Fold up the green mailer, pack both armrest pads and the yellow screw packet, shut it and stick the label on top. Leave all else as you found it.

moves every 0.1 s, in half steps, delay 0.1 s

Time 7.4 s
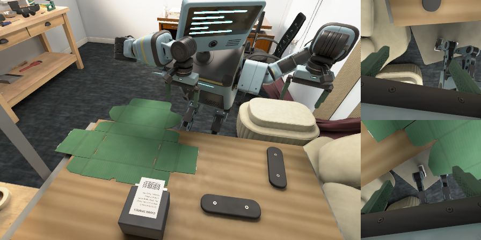C541 R507614409500600500410500543110e445579452 L617603397500600501410499543110e661567456

hold
R500496500e500504496 L500496500
R500484500e502508490 L502484501e511500489
R501468503e503502486 L501470503e517496483
R502456501e507492488 L501458503e515482484
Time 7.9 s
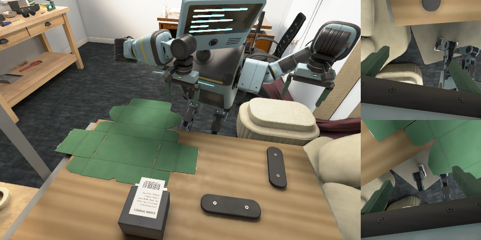C541 R506612409500600500410500543110e445580451 L617600397500600501410499543110e662567455

R500448500e510482491 L500448500e509470486
R500450500499500502500e508476495 L500450500499500502500e506468490
R500458500e507474498 L500456500e507468494
R502462501e504474500 L500462500e505468493
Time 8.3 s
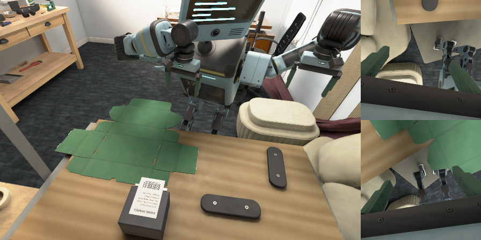C541 R507600409500600500410500543110e447576449 L617589397499600500410499543110e664562452

R500460500e504474500 L498460499e503468493
R498460499e504474500 L500460500e503468493
R500462500e504472500 L500462500e505468493
R500460500e504472500 L500460500e503466493
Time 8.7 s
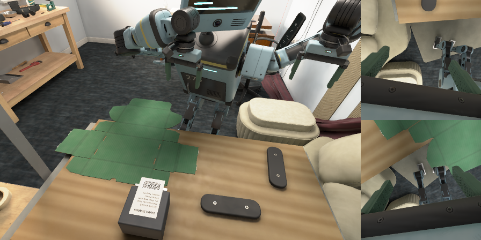C541 R507592409500600500410500543110e448570449 L617581397499600500410499543110e665554451

R501462498e504474500 L501462498e504466491
R501472498e503478499 L499470497e506470490
R499486497501500498500e500486500 L499484497e506482490
Re498498499 L499498497501500498500e504496491
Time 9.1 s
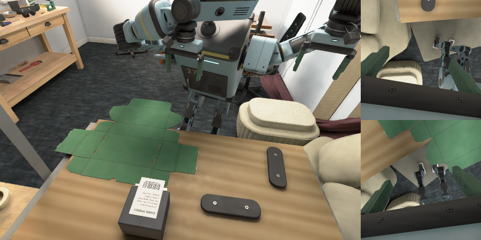C541 R507584409500600500410500543110e450564448 L617573397499600500410499543110e666547449

hold
hold
hold
hold
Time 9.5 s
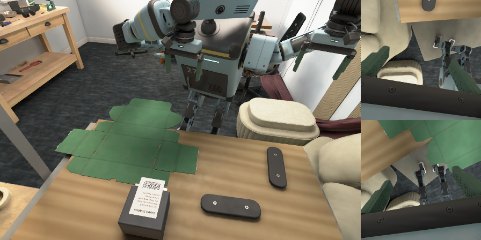C541 R506585409500600500410500543110e449564448 L617573397500600501410500543110e667547447

hold
L503502499501498503500
L505506498500496504500
L510512495502494507500
L514518490501492509500
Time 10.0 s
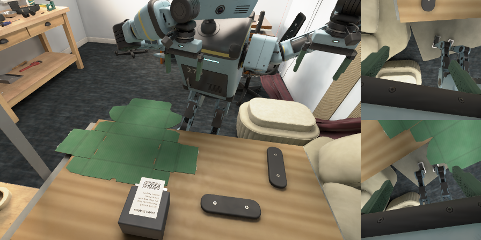C541 R506585409501600500410500543110e449564448 L617574397498600501409498542110e667548447

L514524486502492511500
L512530485504490512500
L511538483505490515500e519552484
L508542479505490515500e520564476
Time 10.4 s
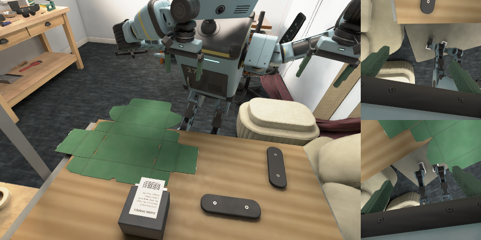C541 R507584409501600500410500543110e449564448 L620579394490599503407490536110e671555446

L501548475507490515500e516566470
R500500500 L492552471509492516500e511568466
L481554471509494516500e503568458
L469556469510496514500e495564451
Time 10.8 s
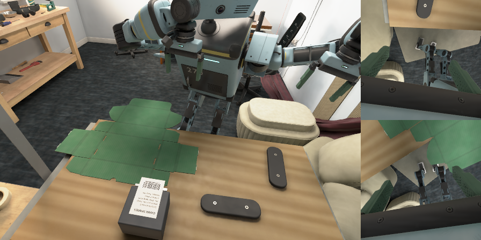C541 R507584409500600500410500543110e449564448 L620589389477597507407476529110e674570440

L456554468509498510500e489564444
L446552469508500507500e481558437
L434546471506504507500
L425540471507506505500e463544428
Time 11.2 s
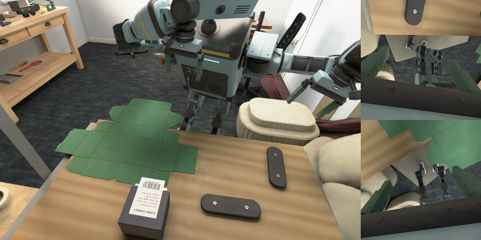C541 R507584409500600500410500543110e449564448 L611601382469594513409467525110e672584428

L419534476504506500500e454536425
Re500502500 L414528478502508494500e448516429
L413518482498510493500e443502431
L413512486497510490500e440492434
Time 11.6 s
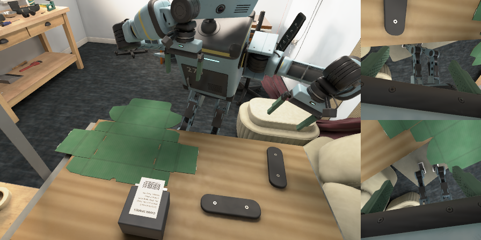C541 R507585409500600500410500543110e449564448 L594609377470594518410466529110e662591412

L418510490494510487500e442482444
L426504493490508486500e440476449
L431500495490508486500e444470457
L439498496489506485500e446468462
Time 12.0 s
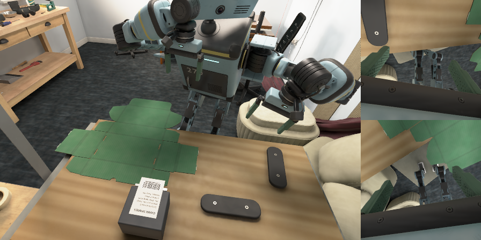C541 R506584409500600500410500543110e449564448 L576611374480597516410476536110e649588399

L448496497488504487500e452470469
Re500500500 L456496498488504487500e455468477
L463494497488504487500e460466482
L471496497489502489500e468472488
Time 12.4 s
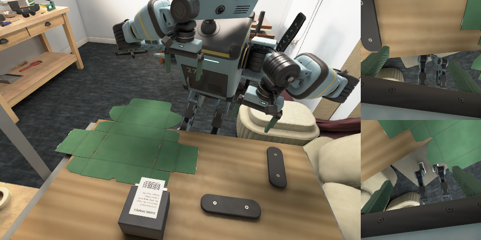C541 R507584409500600500410500543110e449564448 L564610373492599508410489542110e637580392

L479496498490502492500e475474493
L485496499494502493500e481482495
L492498499495500496500e486488497
L496498500
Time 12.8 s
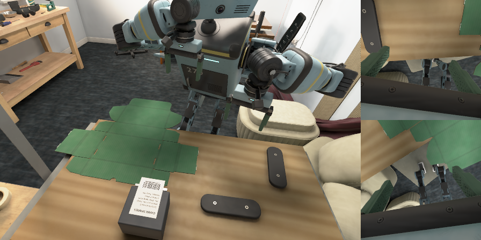C541 R506585409500600500410500543110e449564448 L559610373499600501410499543110e631575390

hold
hold
hold
hold
B500497504
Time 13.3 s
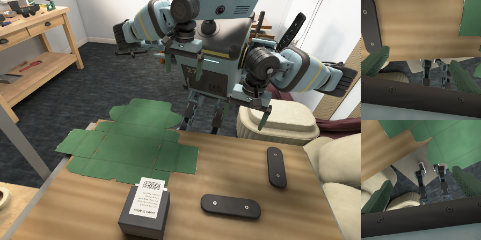C541 R506584409500600500410500543110e449564448 L559610373500600500410500543110e631574390

B501492510
B502487517
B502481523
L498500499 B503476529
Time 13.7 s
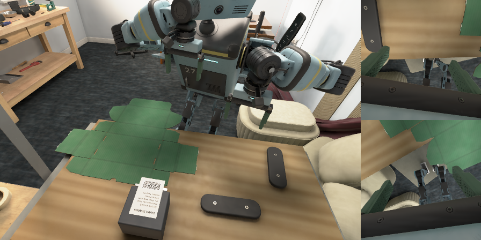C541 R506584409500600500408500539110e448564447 L560610375500600500408500540110e631574394

B504473534
B504470538
B505467542
B505465544
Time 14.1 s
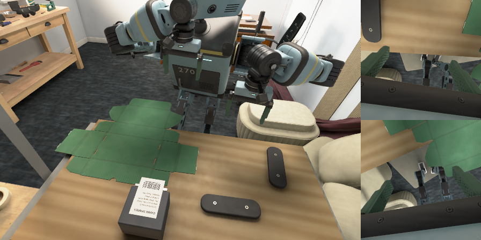C541 R505584408500600500404500529110e444564440 L562610380500600500405500530110e631574406

B505464545
B505465544
B505466543
B505468541
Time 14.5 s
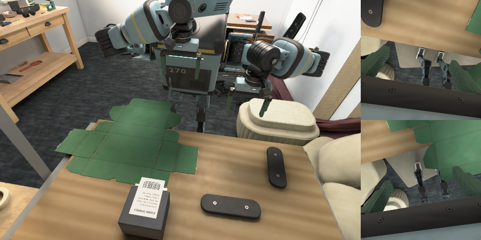C541 R504584408500600500401500516110e439564431 L564609388500600500401500516110e629574422

B505471538
B504474534
B503478527
B502483521
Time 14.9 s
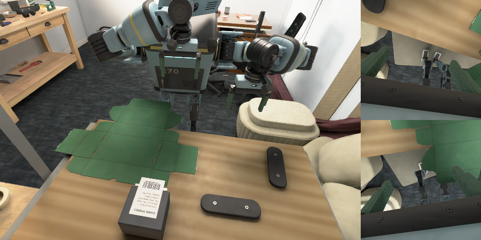C541 R503584407500600500400500505110e436564422 L565610393500600500400500505110e626574436

B501488515
B501493509
hold
hold
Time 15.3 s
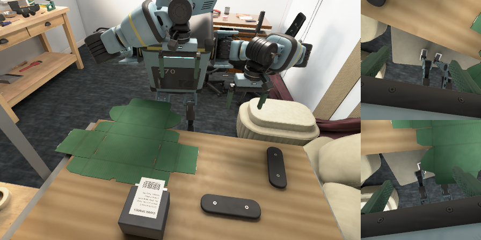C541 R503584407500600500400500501110e435564418 L565609396500600500400500501110e624574442

hold
hold
hold
hold
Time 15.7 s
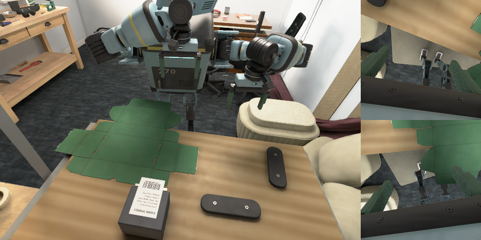C541 R503584407500600500400500501110e435564418 L566610396500600500400500501110e624574442

hold
R466522470500522500460e457486507 L446512495499502508460
R431546439498542499460e416472517 L394526487496504516460
R413554426499550497460e409468525 L369532484495504518460
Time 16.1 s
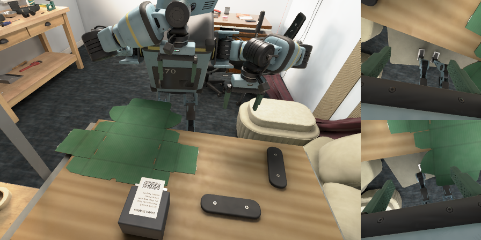C541 R499588402500600500401500512096e431563419 L558611395496600499400496502098e622574440

R414552429499550497460e426484521 L371530485495504518460
R419550431498550499460 L375528486495504519460
R422552430498550499460 L375528486495504519460
R418554428498550499460 L373530486495506519460
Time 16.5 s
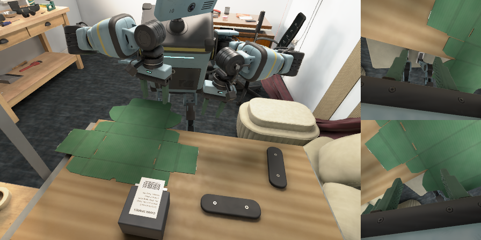C541 R481599387501600499412501548070e414560423 L531618392483598496402483506040e610577428

R416554427498550499460 L371530485495506519467e425520456
R419552431498550499460e466528504 L375528486497504518500e424516463
R419552431498550499460e473524505 L375526486495504519500e420520467
R419550431496548499471 L375526486495504519500e419524471
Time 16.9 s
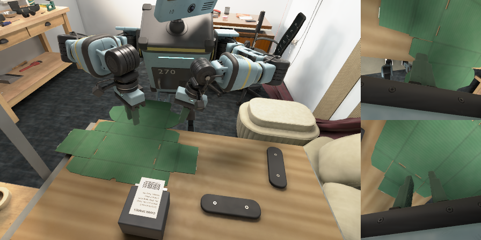C541 R463611371501600498437503577021e406568423 L503624389470595494405470510000e593581419

R418556430498548499500 L375532486495504519500e418530475
R420552429498550499500 L375528486495504519500e415530481
R419552431498550499500 L375528486495504518500e409532487
R420548429496548500500 L375526485495504519500e407530492
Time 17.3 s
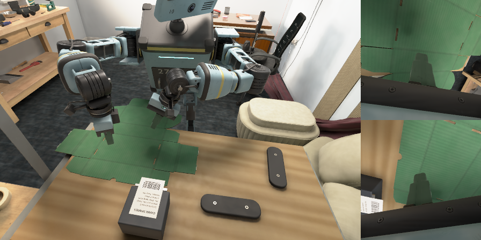C541 R445623356501600497470503595000e403574423 L475631386457590493410458514000e575587413

R421550431497548501500 L385528486495504518500
R436546443498540499500 L431518491496502511500
R449532453498532499500 L478504496
R456526458497528501500
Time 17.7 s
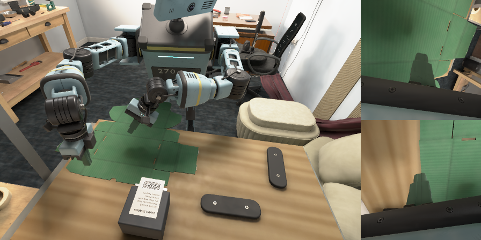C541 R429633342500600496503504600000e408580420 L455635384448585491415450518000e557593412

R471520470497520501500 L503500499
R486512486498510499500 L501500498
hold
hold
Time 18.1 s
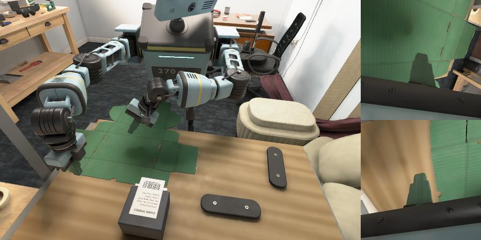C541 R423637337499600495515505599000e416584417 L456635384448585491415450518000e557593412

R503498499
hold
hold
R492532510500502500500 L495532507500502500500
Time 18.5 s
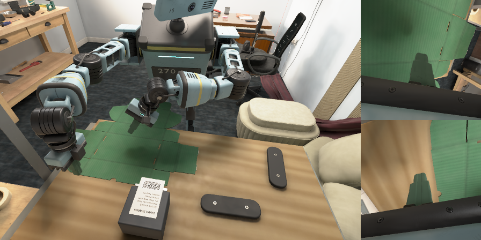C541 R423637337499600495515505599000e417584417 L456635384448585491416450518000e557593412

R484562520500504500500 L493562512500504500500
R486566514500504500500 L492566510
R497548503500502500500 L497552503500502500500
R502536501 L502540501e497516501
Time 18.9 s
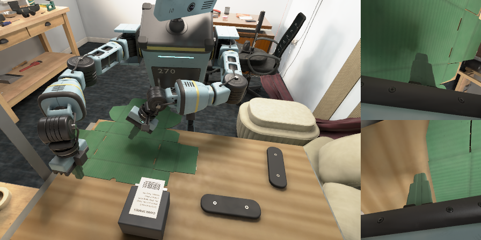C541 R421648339499600495517505598000e409588419 L454646386447585492416450519000e557599413

R500526500 L503530499
R497514501 L500516500
R500504500 L498508499
hold
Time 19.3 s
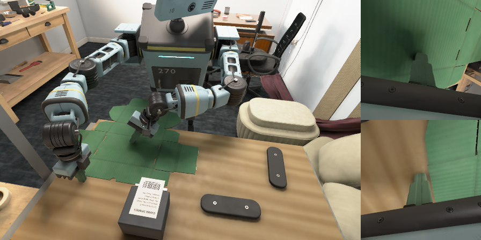C541 R421652339499600495517505598000e410591418 L455651386447584492416449520000e557602413

hold
R502504511 L500518500
R503504525 L499528502
R504504529 L499528502
R505502526
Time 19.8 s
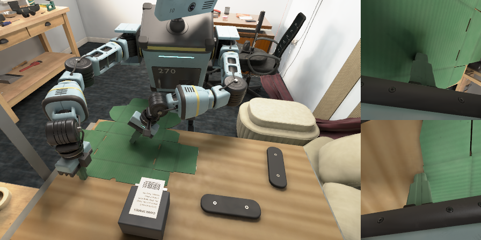C541 R421652342499600493518507598000e405590420 L455651386446584492417448520000e557602413

R507498520510500497500
R510488514517500496500
R510478512519498494500
R511470515517498494500
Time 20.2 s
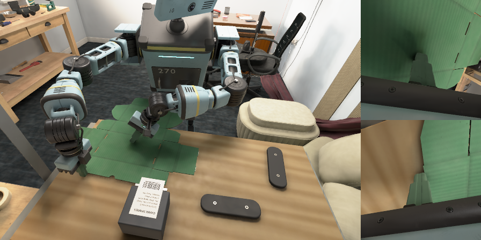C541 R421650344499600498518502598000e403589421 L455651386446584493417448520000e558603413

R513462522512500496500
R515458529
R517462541503498497500
R519472550501498496500
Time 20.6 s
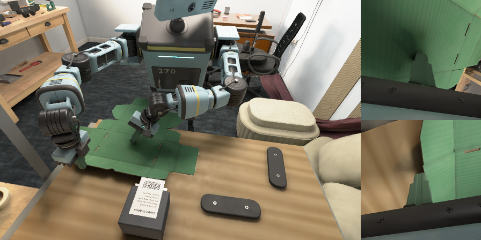C541 R421642348499600503518498598000e404586421 L455651386446584493417448520000e557602413

R521486564
R523504575
R518522575511500498500
R512522569516500498500
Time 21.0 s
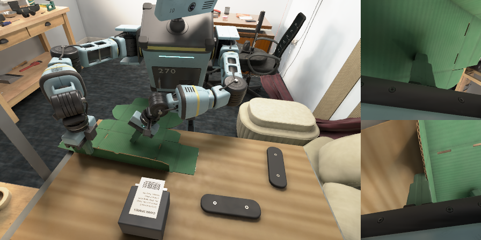C541 R425638361500600502518498598000e391582428 L455651386446584493417448520000e557603413

R511530560519500496500
R507538548517500496500
R503538531514500497500
R501534520511498498500
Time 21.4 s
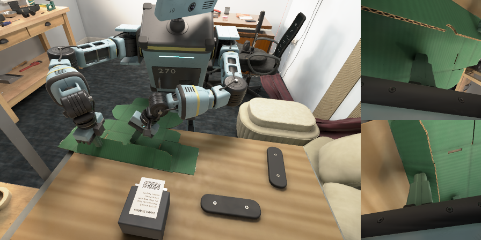C541 R427643372502599512518488598000e386585431 L455651386446584492417448520000e557603413

R499530513509498499500
hold
hold
hold
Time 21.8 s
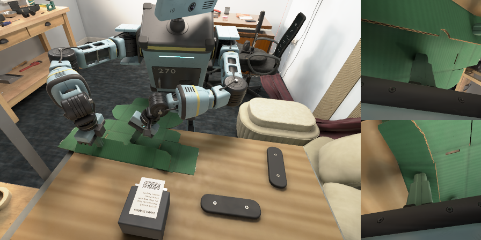C541 R428644373503599515518485597000e386586431 L455651386446584492417448520000e557603413

hold
R498520506
hold
R498518506504500500540
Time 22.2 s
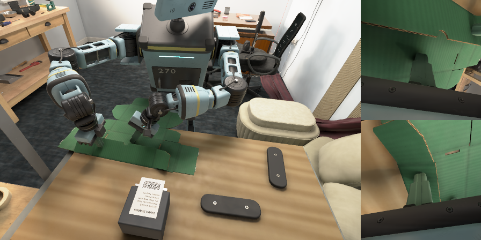C541 R428645374503599515518484597000e386586431 L455651386446584492417448520000e557603413

R498512512502500501540
R500500522497498501540
R504496534497498501535
R507498533497498501500
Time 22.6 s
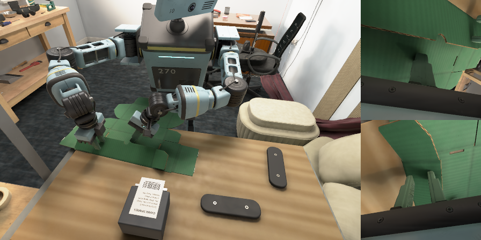C541 R427643375502599512518488598033e384585432 L455651387446584493417448520000e558603413

R504498512496498500500
R500492489493498502500
R493490463490498503500
R489494444489500502500
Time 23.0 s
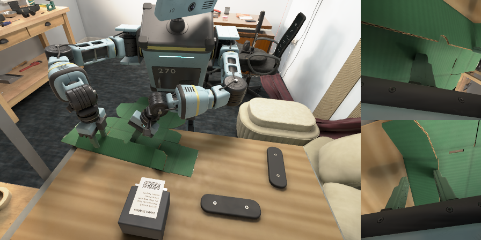C541 R427641376501600505518494598047e381584435 L455651387446584493417448520000e557603413

R487504437489500502500
R490508447
R495506464
hold
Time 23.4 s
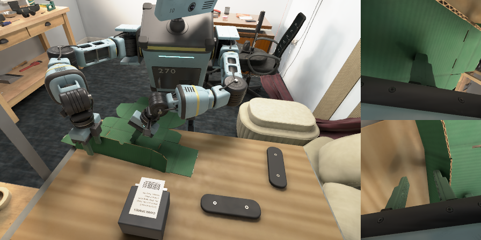C541 R426640365500600500517500598046e386584431 L455651387446584493417448520000e557603413

R498504493
hold
hold
R497504501500504500460 L499520491
